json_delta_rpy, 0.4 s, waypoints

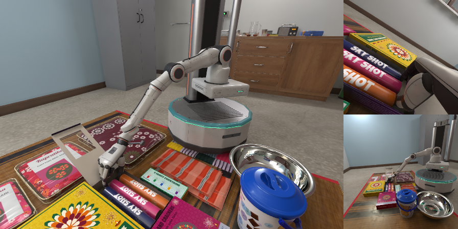R 338 -730 43, 22 -11 -97, 61 -76 23, 33, tips 20 29 177, 21 104 178, 9 62 105, -14 57 94, -30 56 85. Camera 987 -626 709, -86 28 -42, 30 95 2

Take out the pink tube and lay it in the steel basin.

{"arm": {"position": {"x": 0.5, "y": 1.3, "z": -3.8}, "rotation": {"roll": 0.0, "pitch": -0.1, "yaw": -0.2}, "grip": 0.19, "thumb": {"thumb_x": 0.6, "thumb_y": 2.6, "thumb_z": -0.6}, "index": {"index_x": 0.1, "index_y": -9.1, "index_z": -0.6}, "middle": {"middle_x": -0.1, "middle_y": 0.2, "middle_z": 0.8}, "ring": {"ring_x": -0.4, "ring_y": -0.4, "ring_z": 0.1}, "little": {"little_x": 0.9, "little_y": -0.5, "little_z": 0.0}}}
